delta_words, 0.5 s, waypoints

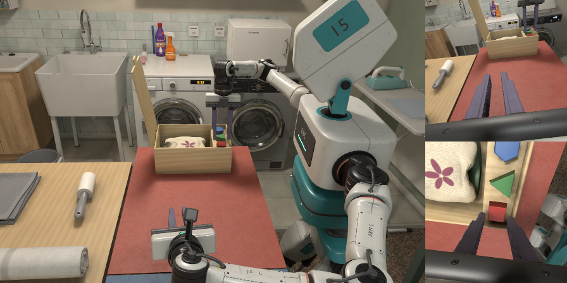R 55 624 1127, 1 98 -22, 100 0 5, 43. L -67 569 624, -17 31 94, 98 0 18, 20. Base. Camera 773, 2 50 87, 100 -3 0

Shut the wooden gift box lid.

R left 67 up 117 away 14 tipnear 12 cw 28 tipleft 10 open 29 L right 0
